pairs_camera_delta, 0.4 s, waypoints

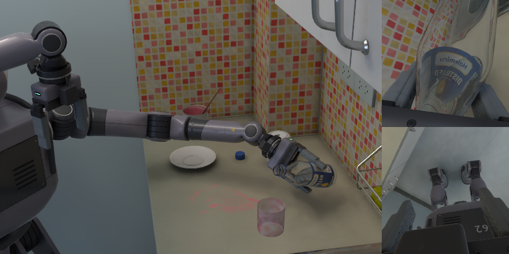R -272 12 1210, 4 90 43, -61 37 -70, 94. L 326 133 1499, 71 55 -44, -45 84 31, 68. Camera 889, -4 -90 -43

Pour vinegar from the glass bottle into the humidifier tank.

R: position x=-1 y=+0 z=+0 | L: position x=-1 y=+14 z=+7 rotation rx=+8.1 ry=+3.6 rz=-6.2 grip=-10
